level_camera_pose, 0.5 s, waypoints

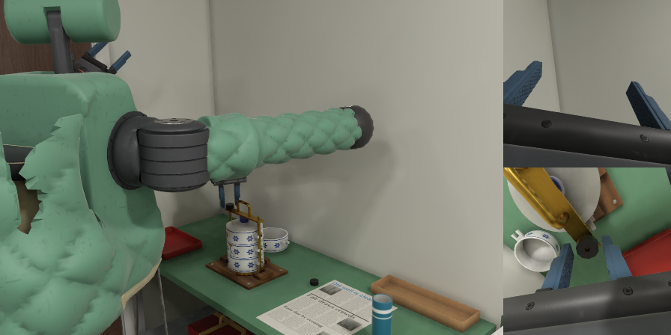R -93 600 1735, 0 100 0, -96 0 -30, 38. L -443 86 1805, 65 -60 47, 73 32 -60, 110. Camera 819, -1 27 96, 100 3 0
R477650684500600500404500470038 L389521701565440547573532440110

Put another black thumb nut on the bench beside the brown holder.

R477650684500600500428500569038 L389522701565440547573532440110
